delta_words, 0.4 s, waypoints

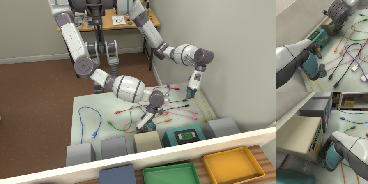R 100 910 414, 33 81 -48, -94 28 -18, 0, tips 25 44 133, 27 70 136, 9 56 78. L 357 782 659, -1 100 1, 23 0 97, 12, tips 24 -35 133, 26 -81 135, 9 -54 93. Base. Camera 943, 3 76 65, 100 -4 0

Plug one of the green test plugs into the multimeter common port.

R right 1 near 2 tipaway 0t503523487i505477484m500500500 L right 1 down 2 near 1 tipaway 0 open 1t500501500i500500499m500500500
